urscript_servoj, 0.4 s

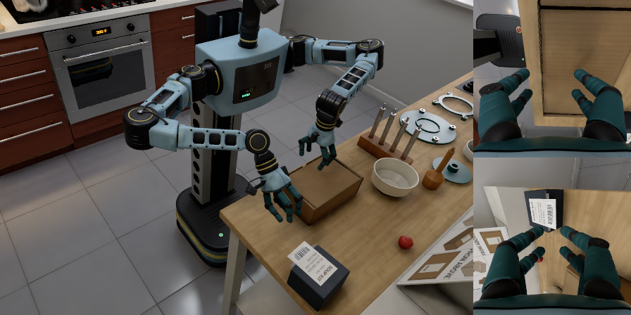R joints 95 66 -95 121 -126 62 61, 559 -230 152, 70 6 -72, -71 -5 -70, 24, tips 19 -20 131, 19 20 132, -19 20 131, -19 -20 131. L joints 108 23 -103 102 -74 81 79, 420 28 129, -1 0 -100, 100 4 -1, 65, tips 18 40 131, 19 -41 131, -19 -41 131, -19 41 131. Torso joints 603. Base. Camera 922 -755 906, -56 48 -67, 60 80 8
servoj([1.6512, 1.1551, -1.6584, 2.1203, -2.2052, 1.0852, 1.0648]) # right
rq_move(201) # right
set_thumb([0.019, -0.020, 0.131]) # right
set_index([0.019, 0.020, 0.132]) # right
set_middle([-0.019, 0.020, 0.131]) # right
set_ring([-0.019, -0.020, 0.131]) # right
servoj([1.8900, 0.3980, -1.7912, 1.7859, -1.2944, 1.4210, 1.3717]) # left
rq_move(107) # left
set_thumb([0.018, 0.040, 0.131]) # left
set_index([0.019, -0.041, 0.131]) # left
set_middle([-0.019, -0.041, 0.131]) # left
set_ring([-0.019, 0.041, 0.131]) # left
set_torso([0.603])
set_base([0.000, 0.000, 0.0000])

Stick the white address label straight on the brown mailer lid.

servoj([1.5947, 1.1831, -1.7328, 2.0499, -2.4450, 0.8578, 1.1265]) # right
servoj([1.8911, 0.3971, -1.7887, 1.7824, -1.2895, 1.4260, 1.3696]) # left
rq_move(106) # left
set_thumb([0.018, 0.041, 0.131]) # left
set_middle([-0.019, -0.042, 0.131]) # left
set_base([0.000, 0.000, -0.0003])
